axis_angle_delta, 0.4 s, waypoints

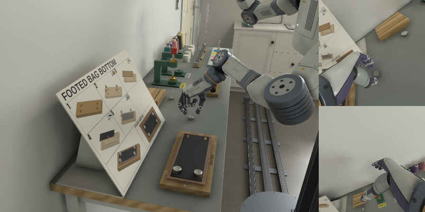R 544 -362 459, 49 66 -57, 75 -65 -11, 96, tips 15 -12 123, 21 106 124, 4 106 125, -13 107 122, -28 104 102. L 506 68 39, 0 0 -100, -100 1 0, 32, tips 15 -24 125, 24 -70 125, 6 -71 126, -10 -40 66, -22 -39 60. Base. Camera 576 1036 515, 5 -90 -43, -100 -6 2

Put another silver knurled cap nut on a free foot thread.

right position: 0.0 0.0 0.0; rotation: 0.10 -0.14 0.99 0.1
left position: 0.0 0.2 -2.3; gripper: 3.1; thumb: 0.0 0.0 0.0; index: 0.0 0.0 0.0; middle: 0.0 0.0 0.0; ring: 0.0 -0.1 0.0; little: 0.0 0.0 0.0
base: 0.0 0.0 0.0
